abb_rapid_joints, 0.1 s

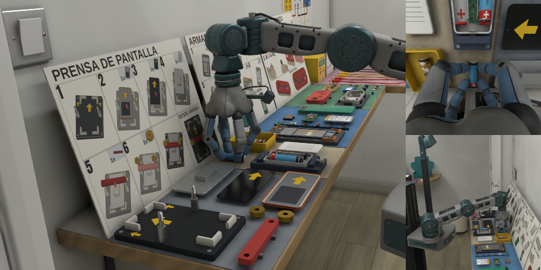R joints 64 -98 66 24 -46 90 12, 533 183 25, 0 0 -100, 37 93 0, 36, tips 0 -27 157, 28 0 157, 0 27 157, -27 0 157. Torso joints 516. Camera -220 836 379, 76 -58 -30, -62 -78 -8
MoveAbsJ [63.9,-97.6,65.6,24.4,-46.4,90.0,11.6], vmax, fine, tool0;
g_MoveTo 35.6;
Set_thumb [0.0,-27.2,157.5];
Set_index [27.7,0.0,157.3];
Set_middle [0.0,27.4,157.3];
Set_ring [-27.3,0.0,157.5];
Set_torso [515.8];

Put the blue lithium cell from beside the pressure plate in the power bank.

g_MoveTo 28.0;
Set_thumb [0.0,-22.4,157.5];
Set_index [23.1,0.0,157.3];
Set_middle [0.0,22.9,157.3];
Set_ring [-22.4,0.0,157.5];
